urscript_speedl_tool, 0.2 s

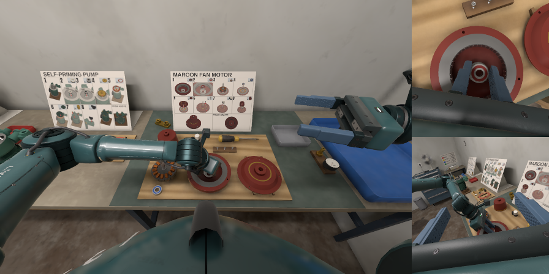R 204 178 251, -93 9 37, 37 3 93, 110. L 13 464 316, 26 87 41, 84 1 -55, 30. Base. Head 0 45. Camera 1337, 0 70 71, 100 0 0

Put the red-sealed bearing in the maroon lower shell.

speedl(in_tool([0.000, 0.000, 0.000, 0.00, 0.00, 0.00]), a=5) # right
rq_move(0) # right
speedl(in_tool([-0.032, -0.002, 0.055, 0.00, 0.00, 0.00]), a=5) # left
rq_move(209) # left
set_base([0.000, 0.000, 0.00])
set_head([0.00, 0.00])
